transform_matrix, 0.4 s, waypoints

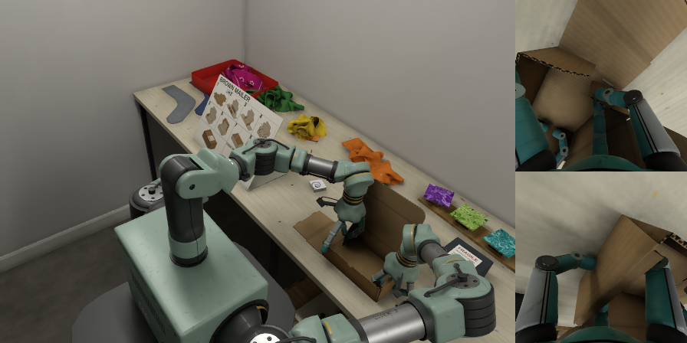R 588 -139 16, 7 12 -99, -1 99 12, 19, tips 0 -16 132, 15 10 132, -15 10 132. L 600 61 48, 2 -1 -100, 35 94 -1, 71, tips 0 -2 141, 98 -56 126, -11 -11 146. Base. Camera -149 -433 984, 48 61 -63, 80 -60 3
right matrix: -0.998 -0.008 0.066 0.588 0.000 0.992 0.123 -0.139 -0.067 0.122 -0.990 0.016; gripper: 0.019; thumb: 0.000 -0.016 0.132; index: 0.015 0.010 0.132; middle: -0.015 0.010 0.132
left matrix: -0.935 0.354 0.018 0.600 0.354 0.935 -0.012 0.061 -0.021 -0.005 -1.000 0.048; gripper: 0.071; thumb: 0.000 -0.002 0.141; index: 0.098 -0.056 0.126; middle: -0.011 -0.011 0.146
base: 0.000 0.000 0.000

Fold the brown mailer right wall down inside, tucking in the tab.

right matrix: -0.998 -0.007 0.066 0.589 0.001 0.992 0.123 -0.139 -0.067 0.122 -0.990 0.015; gripper: 0.018; thumb: 0.000 -0.015 0.132; index: 0.016 0.010 0.132; middle: -0.014 0.009 0.132
left matrix: -0.936 0.353 0.017 0.599 0.353 0.936 -0.006 0.062 -0.018 0.001 -1.000 0.041; gripper: 0.052; thumb: 0.000 -0.006 0.138; index: 0.093 -0.055 0.130; middle: 0.001 0.003 0.138
